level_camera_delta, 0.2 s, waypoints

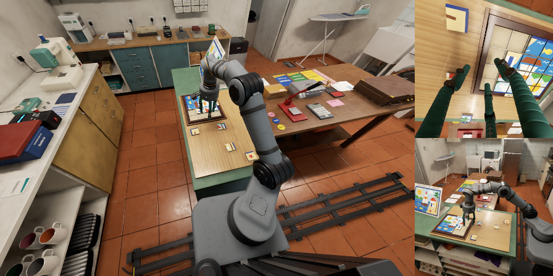R 4 574 637, -3 99 10, -93 -7 35, 70. Base. Head -10 52. Camera 647, 0 79 61, 100 0 0

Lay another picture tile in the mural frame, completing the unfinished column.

R541497454498509495500 B500500500 E500500
